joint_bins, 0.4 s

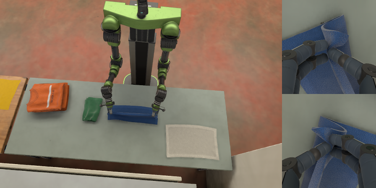R joints 4 -5 113 24 -57 144, 551 -217 882, 30 0 -95, -86 -43 -27, 0, tips 0 -6 142, 12 8 145, -12 8 144. L joints 0 -8 117 18 -55 150, 529 192 883, 30 1 -95, 87 -41 27, 0, tips 0 7 141, 12 -10 145, -12 -8 144. Torso joints 638. Base. Camera 1096 104 2599, -40 -3 -91, -12 99 2

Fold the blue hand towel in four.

132 103 134 146 160 103 0 128 128 128 128 128 128 128 128 128 128 104 132 137 164 112 0 128 128 128 128 128 128 128 128 128 128 128 128 128
